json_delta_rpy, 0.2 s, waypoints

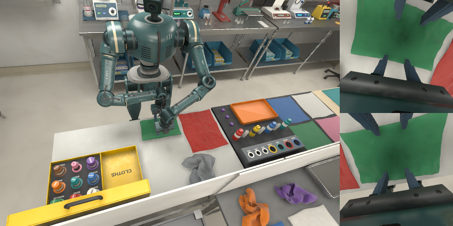R 322 -11 41, 12 0 -99, -1 -100 0, 44. L 428 -22 43, -14 2 -99, 2 100 2, 44. Base. Camera 961 -267 961, -57 28 -77, 30 94 13

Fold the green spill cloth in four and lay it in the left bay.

{"right": {"position": {"x": -0.1, "y": 0.1, "z": -5.0}, "rotation": {"roll": -0.3, "pitch": -0.7, "yaw": -1.0}}, "left": {"position": {"x": -0.8, "y": -0.4, "z": -6.0}, "rotation": {"roll": -0.2, "pitch": 0.5, "yaw": -1.5}}, "base": {"forward": 0.0, "left": -0.2, "turn_left": 0.0}}
